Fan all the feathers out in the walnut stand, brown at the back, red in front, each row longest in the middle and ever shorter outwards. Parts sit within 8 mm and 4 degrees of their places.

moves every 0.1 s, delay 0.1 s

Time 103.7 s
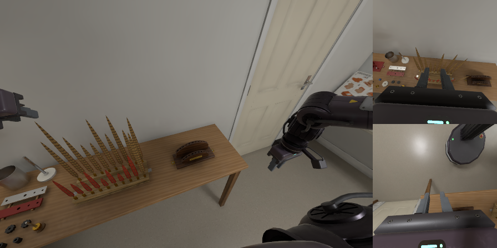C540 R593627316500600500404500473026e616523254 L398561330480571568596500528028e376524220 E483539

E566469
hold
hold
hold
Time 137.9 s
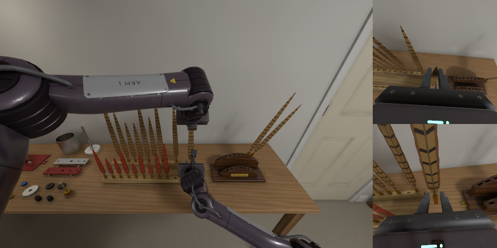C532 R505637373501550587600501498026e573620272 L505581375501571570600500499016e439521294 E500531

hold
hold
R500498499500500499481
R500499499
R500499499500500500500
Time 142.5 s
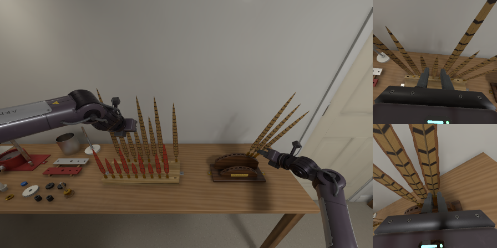C532 R598632386474543586585553499011e587622259 L435596385501570571600500499028e389535277 E500531

R500500499 L500508511
R499502500 L500511516
R498503499 L500513517
R496504499 L500511516
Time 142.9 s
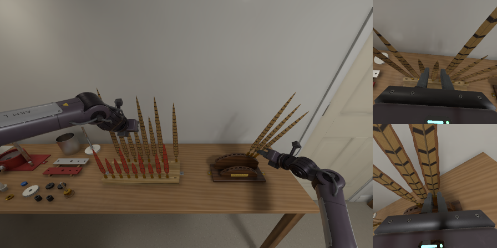C532 R598633386474543586585553499011e587622259 L435600391501571571600500499028e391537280 E500531

R496504498 L499508512
R497503498 L500504506
hold
R499499499
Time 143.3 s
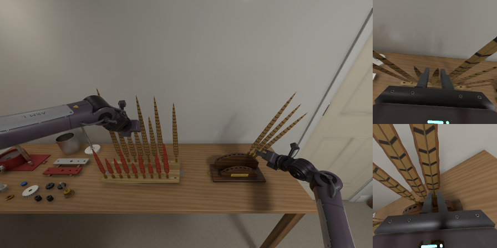C532 R597635385474543586585553499011e586623258 L435603396501570571600500499028e394539284 E500531

hold
R499499499 L499499499500500500484
R497503499
R495507499
R495508499
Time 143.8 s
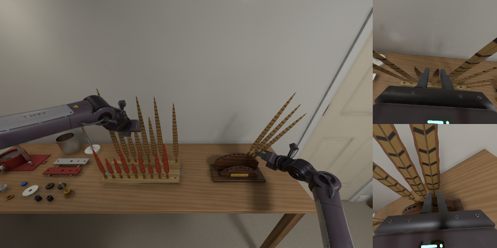C532 R596636386474543586585553499011e586623258 L435603396501570571600500499028e394539284 E500531

R495508498
R497506498
R498503499500500500510
R499502499499500500504
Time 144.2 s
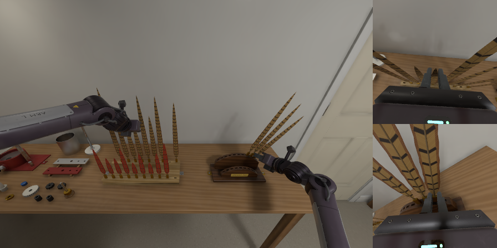C532 R595638386474543587585553499011e585624257 L435603396501570571600500499016e394539284 E500531

hold
hold
hold
hold
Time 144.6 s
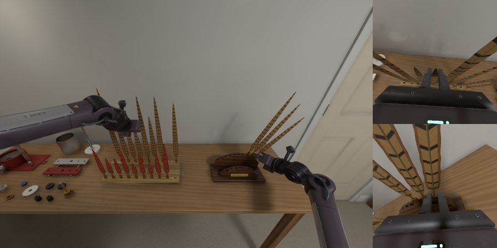C532 R594639386474543586585553499015e585624257 L435603396501571571600500499016e394539284 E500531

R500498497 L500498498
R501497491e497502497 L500491498
R501495483e496505491 L500483499
R497492476501500499500 L500474497
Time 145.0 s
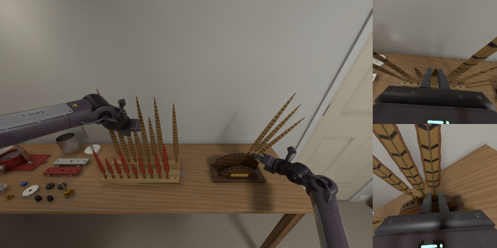C532 R595639383474544586585553498015e585625255 L435601395501571571600500498016e394538284 E500531

R490491474501500498511 L500470493e503487496
R475489479500500495500 L500476481
R460488486500500493500 L502485471
R451488490500500492500e480509488 L512492472
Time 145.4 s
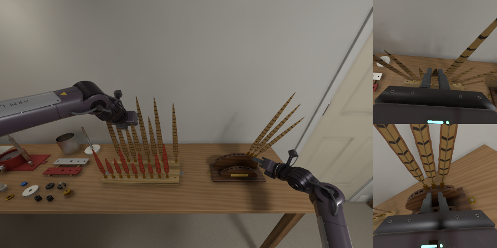C532 R587635374477544587588548499023e581629247 L436590390501570571600500498016e393533281 E500531

R448490491500500491500e479508489 L525496478
R449493491500500491500e483507489 L541498486
R450497491500500491500e488506488 L552499491
R449499492501500491500e492504490 L556499493
